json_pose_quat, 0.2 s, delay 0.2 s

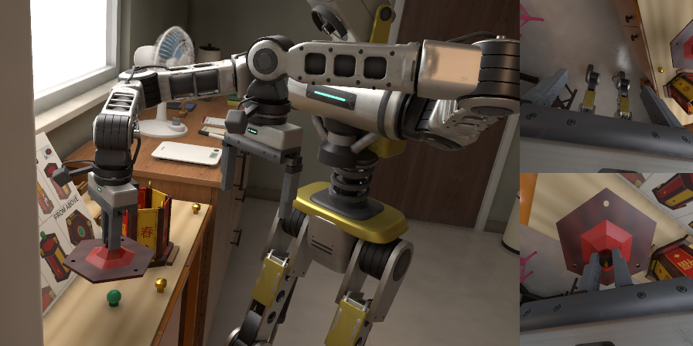R 496 -174 902, 0 0 -100, -16 -99 0, 19. L 416 89 1073, 0 0 -100, 0 -100 0, 110. Base. Camera 960 534 1373, -73 -59 -35, -66 74 12
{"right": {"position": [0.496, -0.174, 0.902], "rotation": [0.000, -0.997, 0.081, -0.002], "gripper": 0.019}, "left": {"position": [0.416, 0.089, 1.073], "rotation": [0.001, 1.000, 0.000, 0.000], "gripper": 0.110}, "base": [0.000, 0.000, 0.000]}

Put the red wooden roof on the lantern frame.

{"right": {"position": [0.435, -0.228, 0.949], "rotation": [0.000, -0.997, 0.081, 0.001], "gripper": 0.000}, "left": {"rotation": [0.000, 1.000, 0.000, 0.000]}}
